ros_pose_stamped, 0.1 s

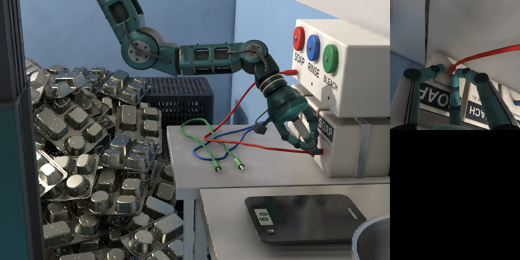R 610 -181 961, 57 -3 -82, 5 100 0, 16, tips 0 -31 152, 8 5 153, -7 4 153. Base. Camera 176 -1273 1414, 14 93 -35, 99 -14 2
pose: {position: {x: 0.6098, y: -0.1808, z: 0.9615}, orientation: {x: 0.026, y: 0.955, z: -0.009, w: 0.297}}
gripper: {position: 0.0158}
thumb: {thumb_x: 0.0000, thumb_y: -0.0312, thumb_z: 0.1520}
index: {index_x: 0.0080, index_y: 0.0046, index_z: 0.1527}
middle: {middle_x: -0.0072, middle_y: 0.0041, middle_z: 0.1530}
base: {forward: 0.0000, left: 0.0000, turn_left: 0.000}

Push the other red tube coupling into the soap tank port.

pose: {position: {x: 0.5887, y: -0.1768, z: 0.9754}, orientation: {x: 0.069, y: 0.953, z: -0.017, w: 0.296}}
gripper: {position: 0.0153}
thumb: {thumb_x: 0.0000, thumb_y: -0.0315, thumb_z: 0.1525}
index: {index_x: 0.0073, index_y: 0.0045, index_z: 0.1528}
middle: {middle_x: -0.0072, middle_y: 0.0036, middle_z: 0.1527}
base: {forward: 0.0001, left: 0.0000, turn_left: 0.000}
